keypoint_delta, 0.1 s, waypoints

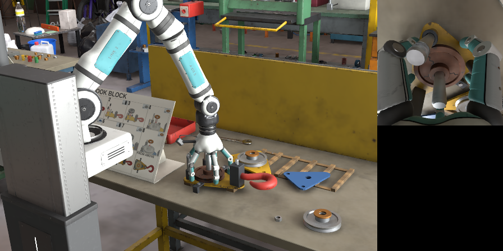R 40 798 1637, 0 100 0, 81 0 58, 127, tips 0 -72 147, 68 -22 147, 42 58 147, -42 58 146, -68 -22 147. Base. Camera 833, -1 35 94, 100 4 0

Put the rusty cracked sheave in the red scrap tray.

R499499500497500498504500503t500500500i500500500m500500500r499500500l500500500 B500501500
